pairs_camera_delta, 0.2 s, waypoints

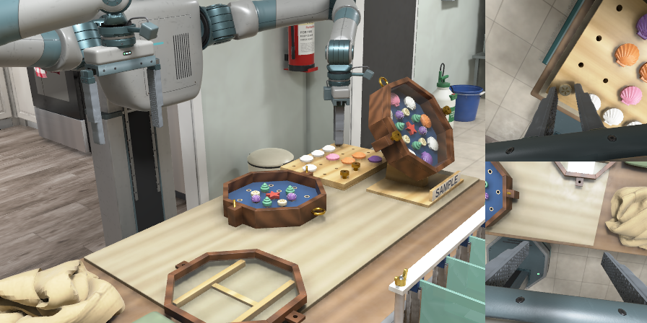R -225 -65 1085, 5 94 34, -69 28 -66, 128. L 289 -70 1654, 5 94 35, -5 35 -94, 30. Base. Camera 566, -5 -94 -34

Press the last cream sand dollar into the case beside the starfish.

R: position x=+0 y=+0 z=+0 rotation rx=+0.1 ry=+0.0 rz=+0.0 | L: position x=+1 y=+10 z=+4 rotation rx=-0.2 ry=+0.0 rz=-0.1 | base forward=+0 left=+0 turn_left=+0.0
